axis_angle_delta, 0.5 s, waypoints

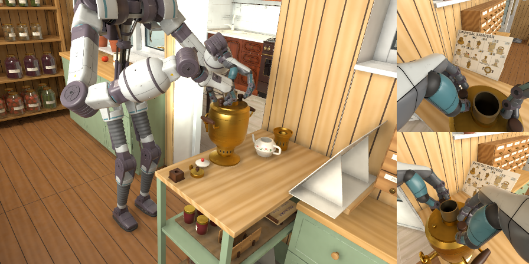R 668 -21 308, -29 48 -83, 86 52 0, 26, tips 21 35 153, 34 81 155, 9 81 154. L 679 103 307, 30 -32 -90, -74 -67 0, 25, tips 21 -35 153, 34 -80 155, 9 -81 154. Base. Camera 1365 -955 708, -59 68 -43, 74 67 5

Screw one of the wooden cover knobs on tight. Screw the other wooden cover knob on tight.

right position: 0.0 0.1 0.0; rotation: 0.00 0.00 -1.00 7.1; gripper: 0.2; thumb: 0.2 2.0 -0.5; index: -0.1 -1.3 -0.3; middle: -0.1 -1.1 -0.3
left position: 0.1 0.0 0.0; rotation: 0.00 0.03 -1.00 6.9; gripper: 0.1; thumb: 0.1 -2.1 -0.6; index: -0.2 1.3 -0.3; middle: 0.0 1.1 -0.3
base: 0.0 0.0 0.0
